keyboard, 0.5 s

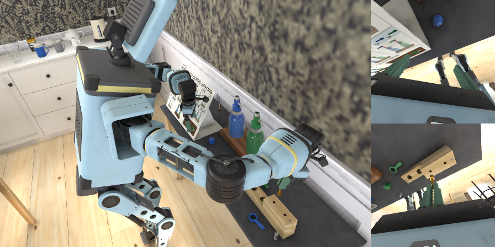R 257 741 575, -25 97 -4, 10 -1 -99, 4. L -57 801 1054, 0 100 1, -22 1 -98, 110. Base. Camera 941, -7 61 79, 99 11 0

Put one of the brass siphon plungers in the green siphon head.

R> a3 r73 w91 e10 x4
